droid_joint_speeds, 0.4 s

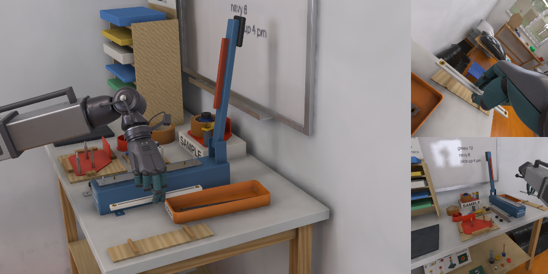R joints 51 104 174 -33 -86 61, 420 -600 891, 0 0 -100, -41 -91 0, 12, tips 15 33 122, 24 60 122, 6 59 123, -8 28 65, -17 31 57. Torso joints 434. Base. Camera -314 -1432 1444, 69 63 -35, 66 -75 -4

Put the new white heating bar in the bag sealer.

[-0.34, 0.02, -0.027, -0.09, -0.21, 0.26, 1.00, 0.000, 0.000, 0.000, -0.002, 0.002, 0.003, 0.000, 0.000, 0.000, -0.001, 0.000, -0.003, 0.000, 0.000, 0.000, 0.000, 0.000, 0.000, 0.000]
